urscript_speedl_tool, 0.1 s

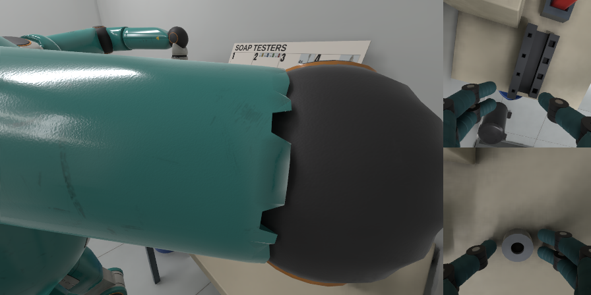R 224 409 288, 0 100 -1, 78 -1 -63, 49, tips 0 -33 145, 12 32 147, -12 32 146. L -151 207 807, 1 100 0, -59 0 -81, 50, tips 0 34 145, 12 -33 146, -12 -33 147. Base. Camera 427, 0 44 90, 100 0 0

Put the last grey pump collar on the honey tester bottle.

speedl(in_tool([0.000, 0.000, 0.000, 0.00, 0.00, 0.00]), a=5) # right
rq_move(174) # right
set_thumb([0.000, 0.010, 0.000]) # right
set_index([0.000, -0.010, 0.000]) # right
set_middle([0.000, -0.010, 0.000]) # right
speedl(in_tool([0.000, 0.000, 0.000, 0.00, 0.00, 0.00]), a=5) # left
rq_move(153) # left
set_thumb([0.000, 0.000, 0.000]) # left
set_index([0.000, 0.000, 0.000]) # left
set_middle([0.000, 0.000, 0.000]) # left
set_base([0.000, 0.000, 0.00])
